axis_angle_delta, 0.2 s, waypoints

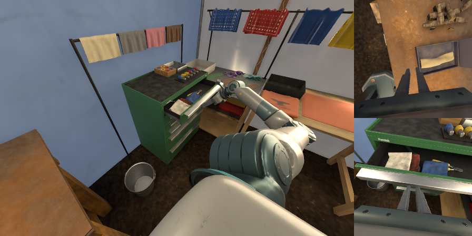R 390 -761 64, 64 0 -77, 0 -100 0, 18. L 449 528 221, 21 0 -98, 98 0 21, 20. Base. Head -52 42. Camera 102 -66 592, 46 -58 -67, -79 -62 0

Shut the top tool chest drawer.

right position: 2.6 0.0 0.0; rotation: -0.13 -0.82 -0.55 0.2; gripper: 1.8
left position: 0.0 0.0 0.0; rotation: -0.98 0.21 -0.03 0.1
base: 0.0 0.0 0.0
head: 0.1 0.0
